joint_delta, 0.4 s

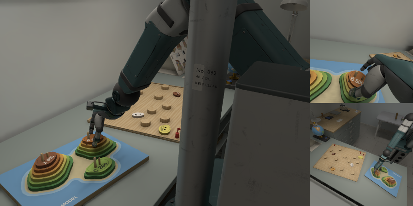R joints -75 41 103 -5 32, 195 615 75, -27 22 -94, 64 77 0, 41, tips 16 8 124, 16 86 125, 6 43 69. Torso joints 598. Base. Camera -375 70 541, 80 44 -40, 50 -87 3

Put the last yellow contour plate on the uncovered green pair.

R479408574518366499t500500500i499500500m500500505 B500500500
